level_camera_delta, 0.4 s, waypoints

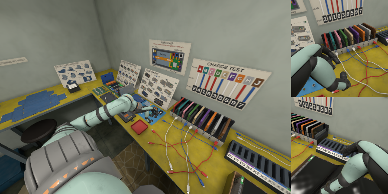R 454 448 -30, -40 82 41, 71 0 70, 81, tips 13 -10 103, 18 89 104, 3 90 105. L 34 449 366, 43 82 -38, -66 0 -75, 14, tips 14 -21 90, 14 -58 92, 5 -36 62. Base. Head 44 35. Camera 1462, -2 61 80, 100 4 0

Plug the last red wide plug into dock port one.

R498499500500500500500t500500500i500500500m500500500 L498500500500500500501t500500500i500500500m500500500 B500608606
